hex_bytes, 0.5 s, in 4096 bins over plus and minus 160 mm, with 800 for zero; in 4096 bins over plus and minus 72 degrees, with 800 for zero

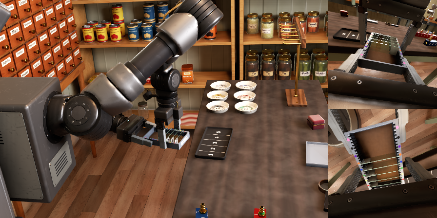R -34 689 1215, 0 100 0, 44 0 90, 102. L -86 697 1240, 89 18 -43, -44 0 -90, 86. Camera 745, -3 43 90, 100 8 0

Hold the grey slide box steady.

7EE7FF66380080079D709800800800800800800456
